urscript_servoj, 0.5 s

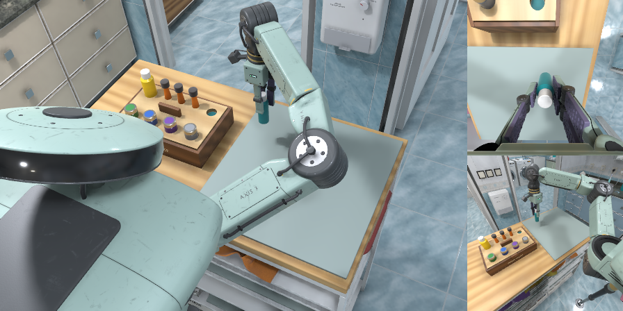R joints 53 114 -75 97 -64 101 -41, 701 5 148, 0 -1 -100, 100 1 0, 27. Torso joints 618. Base. Camera -110 -421 997, 55 36 -75, 47 -88 -8
servoj([0.9282, 1.9926, -1.3101, 1.6894, -1.1169, 1.7609, -0.7193])
rq_move(197)
set_torso([0.618])
set_base([0.000, 0.000, 0.0000])

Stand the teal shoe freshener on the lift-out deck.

servoj([0.6462, 2.0144, -1.3122, 1.6561, -1.0990, 1.7651, -0.4641])
rq_move(253)
